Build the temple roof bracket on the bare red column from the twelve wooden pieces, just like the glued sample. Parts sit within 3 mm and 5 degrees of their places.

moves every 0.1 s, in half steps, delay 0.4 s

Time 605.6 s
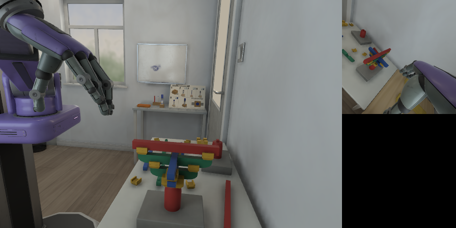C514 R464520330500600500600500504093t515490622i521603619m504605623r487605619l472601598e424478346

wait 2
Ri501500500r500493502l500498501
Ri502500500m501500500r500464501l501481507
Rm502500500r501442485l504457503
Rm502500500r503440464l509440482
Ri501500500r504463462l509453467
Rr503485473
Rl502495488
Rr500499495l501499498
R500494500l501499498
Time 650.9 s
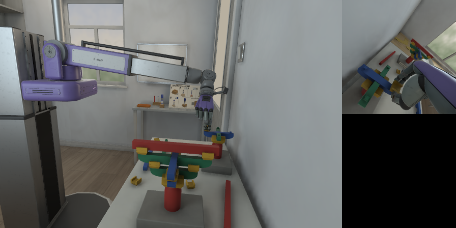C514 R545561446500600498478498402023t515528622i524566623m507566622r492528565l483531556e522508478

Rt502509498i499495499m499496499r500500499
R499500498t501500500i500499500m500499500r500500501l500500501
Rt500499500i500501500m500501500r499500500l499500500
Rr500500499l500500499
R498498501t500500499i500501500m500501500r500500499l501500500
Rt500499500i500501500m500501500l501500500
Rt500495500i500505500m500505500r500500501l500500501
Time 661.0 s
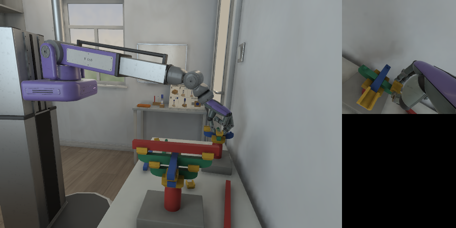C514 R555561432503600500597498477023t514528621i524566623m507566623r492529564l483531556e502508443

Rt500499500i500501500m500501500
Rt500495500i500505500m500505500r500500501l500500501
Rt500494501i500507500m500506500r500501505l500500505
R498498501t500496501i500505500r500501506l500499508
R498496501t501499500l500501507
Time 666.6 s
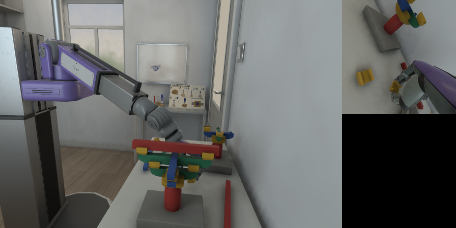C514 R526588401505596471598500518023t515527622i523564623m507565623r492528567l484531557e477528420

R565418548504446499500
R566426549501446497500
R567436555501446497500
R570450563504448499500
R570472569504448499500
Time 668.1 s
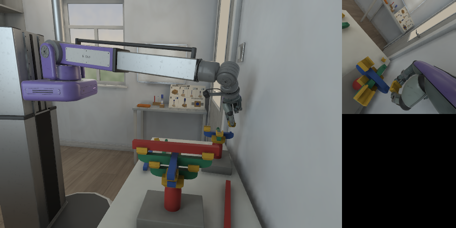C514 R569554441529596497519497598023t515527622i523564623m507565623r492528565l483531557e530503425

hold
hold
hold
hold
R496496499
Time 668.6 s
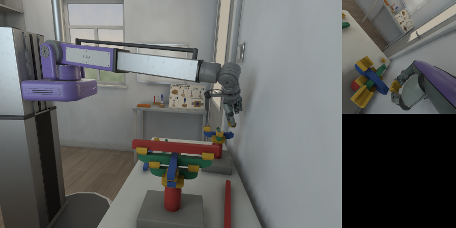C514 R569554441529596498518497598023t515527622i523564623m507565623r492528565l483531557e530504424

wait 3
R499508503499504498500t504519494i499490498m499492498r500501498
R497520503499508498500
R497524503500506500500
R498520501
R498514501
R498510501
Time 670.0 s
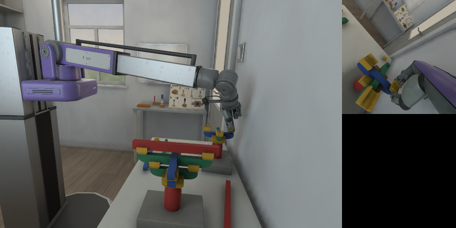C514 R569561442529596497522497598023t516526622i524564623m506565623r492529564l483531557e529509425

hold
hold
R498500501t501510497i499495499m500496498r500500499
Rt501500500i500501500m500499500r500500499l500500499
R497500499t500499500m500501500r499500500l499500500
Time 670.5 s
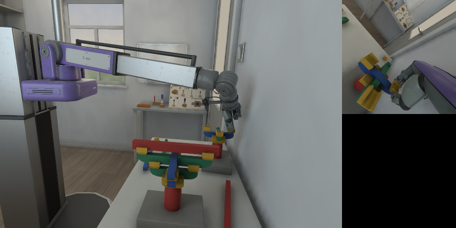C514 R569561442529596497522497598023t515527622i524564623m506565623r492529564l483531557e529510425

Ri500501500r499500500l500500501
Rt500500499i500501500m500501500r500500501l500500501
R498498501t500499500i500501500m500501500r501500500l501500500
Rt500495500i500505500m500505500l501500501
Rt500494500i500510500m500507500r500501505l500500505
Rt500496500i500507499r499501506l500500509
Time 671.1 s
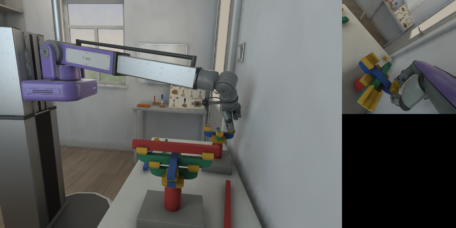C514 R569561442529596497522497598027t515524622i524566623m507567623r492529565l482531557e529510425

R498494501t500499500l500499508
R496480501500502500500t501502501r499500503l500501507
R496464508500504500500t501502500r500501503
R489450529501518502500r500501503l500502505
R485450554503534503500r500501503l500501502
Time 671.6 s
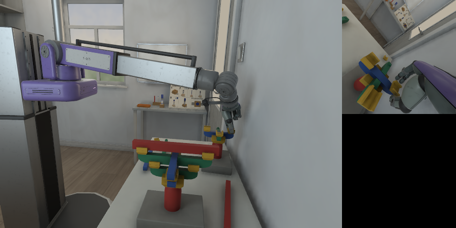C514 R569561442529596497522497598040t514519622i524574623m507574623r492530571l482531564e529510425

R485474573506544506500r499501503l500501502
R490502582507548508500l501501502
R496524582507550508500r500500501
R499536578507550508500
R501550576507550508500
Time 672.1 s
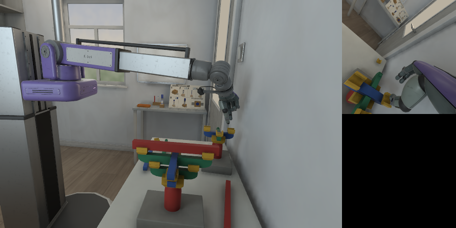C514 R567552452525597493543496590038t515521622i524574622m507574623r491531577l481532569e522501437

R501558571509550508500l500500501
R502566567509552508500
R504570562508550506500
R504578562510550505500
R506580559511550507500
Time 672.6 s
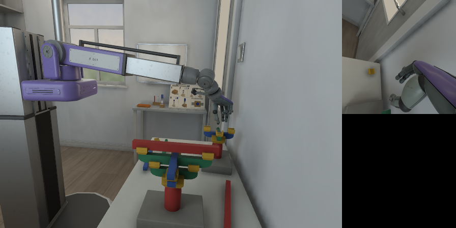C514 R566563473512599491580496560038t515521622i524574622m507574623r491532578l482532570e516511463

R509572552508544506500
R511562545508538504500
R507546533505528502500
R505528520503518503500
R501514508
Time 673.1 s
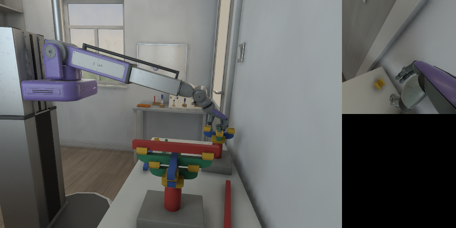C514 R568584489502600497598498518038t515521622i524574622m507574623r491532578l482532571e516527483

R499502503500502500500
hold
hold
hold
R498508501502502499500
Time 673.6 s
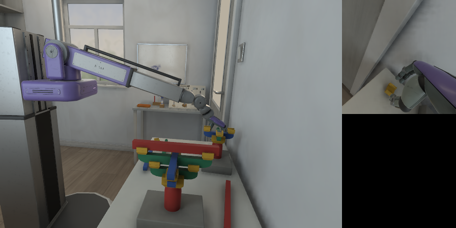C514 R569591494500600499600500503038t515521622i524574622m507574623r491532578l482532571e518534490

R498518501
R498524501
R498524501t500501500m500497499
R499520498t500505500i500497500m500494499
R499514498t500508501i500494501m500491500
R497508499t500510500i500491500m500496500
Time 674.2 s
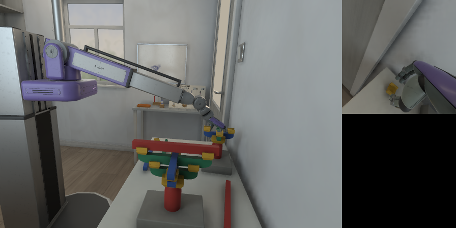C514 R569594495500600500600500502038t515521622i524574622m507574623r491532578l482532571e517537491

Rt500504500i500492500m500496500
R497500499t500501500i500498500m500499500
Rt501507497i499496499m499495498r500499498l501500499
Rt502516494i499493498m499493497r500499496l501499496
Rt502520493i499491498m499490497l502499496
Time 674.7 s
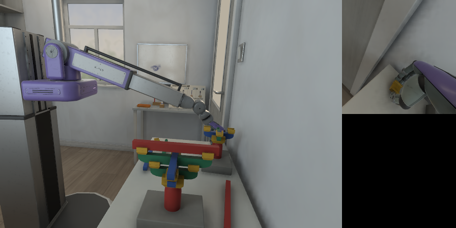C514 R569599495500600500600500502025t515528623i524568623m507567623r491532578l482532571e518540491

R500498500m500491497r500499496l502499496
Ri499490498r500499496l502500496
Rr500499496l501499496
Rr500499496l501499496
R497496499i498491498r500499496l501499496
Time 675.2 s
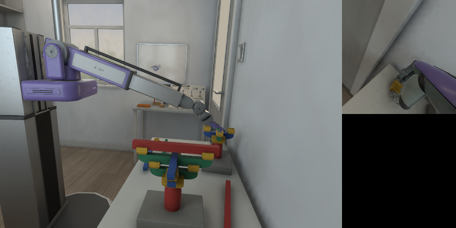C514 R569599495500600500600500502023t515528622i524567623m506566623r492531575l483531567e518540491

R497482499r500499496
R497462497r500499496l500500498
R496434489500502500500r500499496
R492412477
R486404458500506500500r500500497l500501499
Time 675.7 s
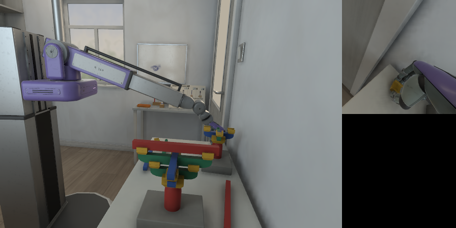C514 R569598495500600500600500502023t515528622i524567623m506566623r492529569l484530560e518539491

R482406441500510500500
R480410429499512498500
R480416424499512498500r500501498
R480420418499514498500
R480428412499518498500
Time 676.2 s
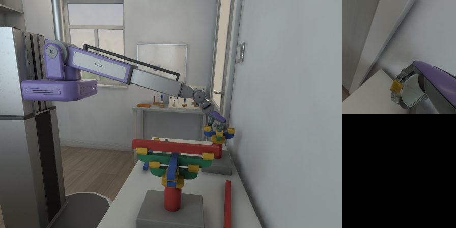C514 R567578488500600500600500499023t515528622i523567623m506566623r492528566l483530557e514520485

R480446418499516498500
R481462426500512500500
R485480444500510500500
R490492463
R494498483
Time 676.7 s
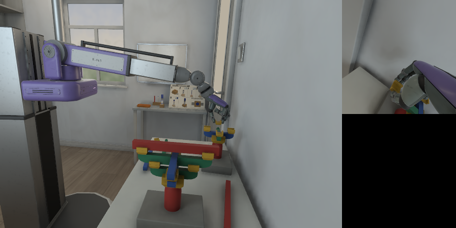C514 R563558467502600500599498485023t515528622i523567623m506566623r492529564l483531557e508504470

R498498494500502500500
hold
hold
hold
R498510501498496501500
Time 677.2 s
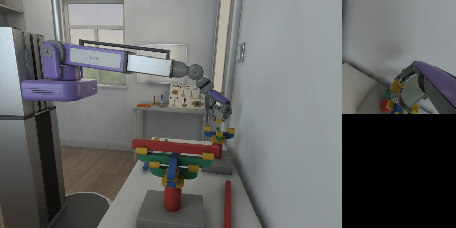C514 R560554456503600500598498479023t515528622i523567623m506566623r492529564l483531557e506502463

R498520501498492501500
R498522501500492500500
R497520499t501518494r499500498
R497516499
R497512499
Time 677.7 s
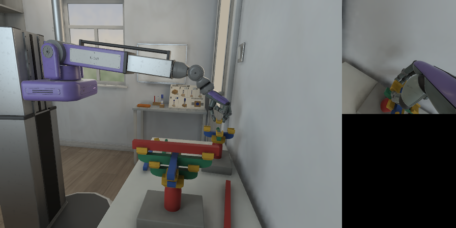C514 R560556456502600499598498482023t515528622i523567623m506566623r492529564l483531557e506504463

R498506501
R498502501
R497500499
R497500499
hold
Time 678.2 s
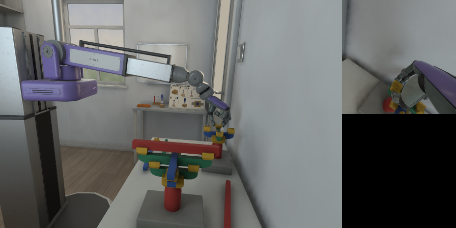C514 R560561456502600500599498483023t515528622i523567623m506566623r492529564l483531557e506508463

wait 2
Rt501509497i500495499m500495498r500500499
R497500499t501500500i500501500m501500500r500500501l501500500
Rt500499500m500501500r499500500l499500500
Rr500500499l499500500
R500498500t499500500i500501500m499501500r500500499l501500500
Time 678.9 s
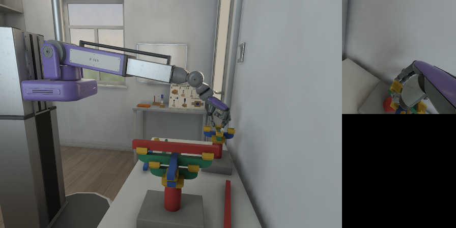C514 R560561456502600499599498483023t515528622i524567623m507566623r492529564l483531557e506508463

Rt500499500m500501500l501500500
Rt500495500i500505500m500505500r500500501l501500501
Rt500494500i500505500m500506500r500501507l500499505
Rt500496500r500501506l500501509
R497494499l500501506
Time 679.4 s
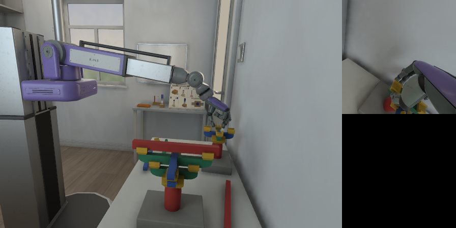C514 R560562456502600499599498483027t515526622i524569623m506568623r492529564l482531556e506508463

R496478501r500501503l500501505
R489462504t500503500i500498500m500498500r499502507l500501507
R458456519500498500500t500506500i500495500m500494500l500501507
R425466534499494498500i500495500
R407506544499492498500t500504499i500498499m500498499l500501501
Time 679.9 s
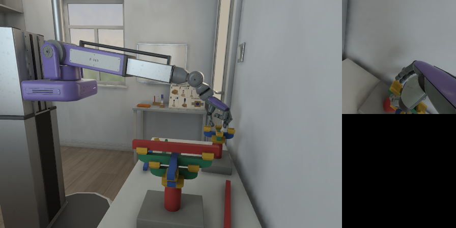C514 R560560456502600499599498483038t515521622i524574623m506574623r492530571l482531564e506507463

R404550546501490502500t501509497i500495499m500495498r500499497l501500498
R406574547501492504500t500499500i500499500m500499500r500499500l501501501
R411582543501494502500t500504499i500497500m500497499r500499499l501500500
R417586541501494502500t501508498i499496499m500495499r500499496l501500497
R421588542501494504500t500498501i500501500m500501501r500501500l500500501
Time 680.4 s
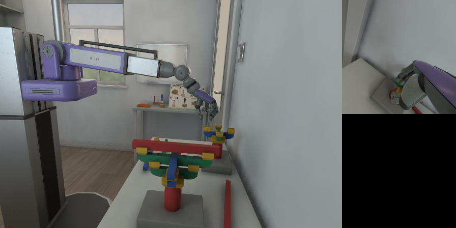C514 R541559465503600499599497489024t515529621i524568622m506568622r491532577l482532569e487506470

R427582540501496504500r500501501
R434572535
R453550524501498502500
R471530514m500501500
R486514507501498502500
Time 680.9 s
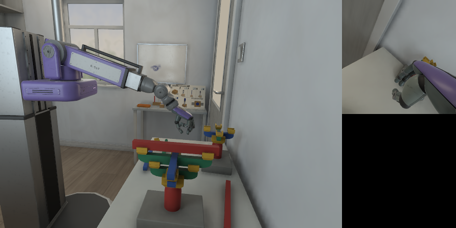C514 R519582477501600499600499493021t515530621i523567622m506566623r491532577l482532569e467523478

R494504502
hold
R499498498
hold
hold
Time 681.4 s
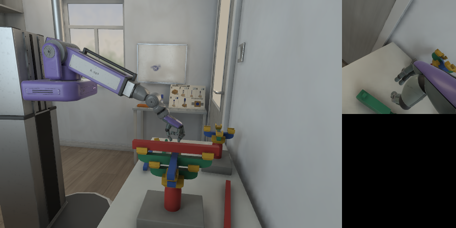C514 R512590481500600500600500495025t515527622i524568623m506568623r491532578l482532570e461530481

hold
R501500497
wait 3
B497497500
B488489500
B477479500
B471474499
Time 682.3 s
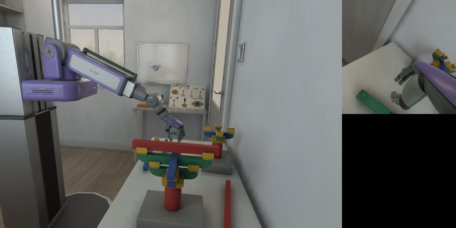C514 R512590480500600500600500495025t515527622i524568623m506568623r491532578l482532570e461530481

R497496497 B472476499
B481483500
hold
hold
hold
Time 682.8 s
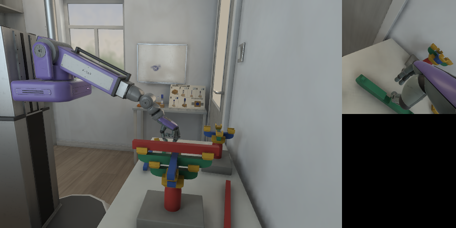C514 R502590470500600500600500495025t515527622i524568623m506568623r491532578l482532570e450529470

hold
hold
R501502504
R503506508
R502512506
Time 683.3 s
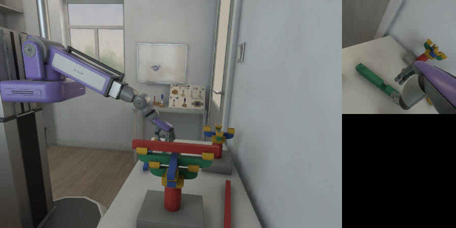C514 R500590468500600500600500495025t515527622i524568623m506568623r491532578l482532570e449529468

R499516503
R498522501
R499524498t500502500i500501500m500498500
R499522498t500505500i500498500m500495500
R499516498m500495500
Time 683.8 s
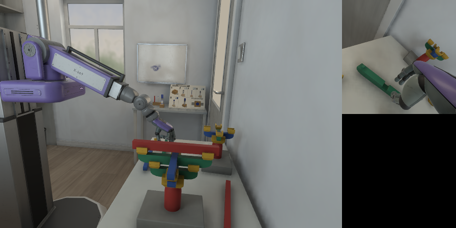C514 R500592469500600500600500495025t515527622i524568623m506568623r491532578l482532570e449532469

R498508501t500504500m500495500
R498504501t500504500i500497500m500495500
Rt500504500m500495500
R499500498t500499500i500497500m500500499
Ri500497500m500500499
